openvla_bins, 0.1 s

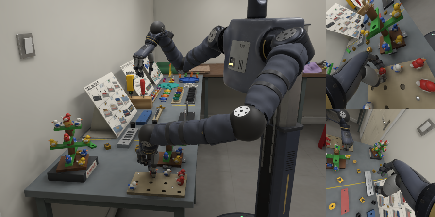R -82 -164 1292, 4 95 31, -70 25 -67, 38, tips 15 20 124, 24 73 125, 6 73 126, -10 41 66, -21 39 60. L -38 237 1041, 4 95 31, 17 30 -94, 26, tips 15 -27 124, 24 -67 125, 7 -67 125, -10 -41 66, -21 -39 60. Base. Camera 1374, -3 -95 -31

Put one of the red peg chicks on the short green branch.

128 128 128 128 128 128 101 128 128 128 128 128 128 128 128 128 128 128 128 128 128 128 128 128 128 128 128 128 47 128 128 128 128 128 128 128 129 128 128 128 128 128 128 128 128 128 128
